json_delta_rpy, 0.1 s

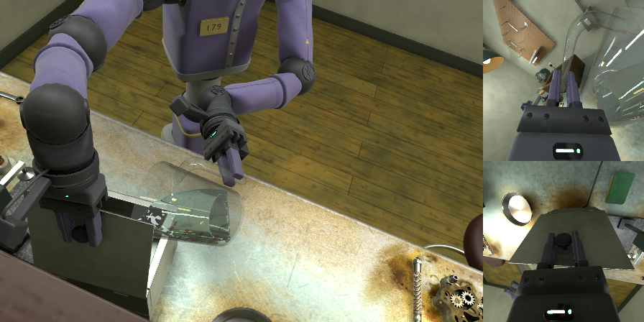R 487 -367 296, 32 -7 -95, -55 -83 -12, 25. L 456 -137 286, 97 -21 13, -1 -58 -82, 10. Camera 754 -333 802, -49 34 -80, 39 91 15

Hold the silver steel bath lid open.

{"right": {"grip": 0.00}, "left": {"position": {"x": -0.8, "y": -2.6, "z": 2.6}, "rotation": {"roll": 1.5, "pitch": -0.6, "yaw": 0.1}, "grip": 0.00}}
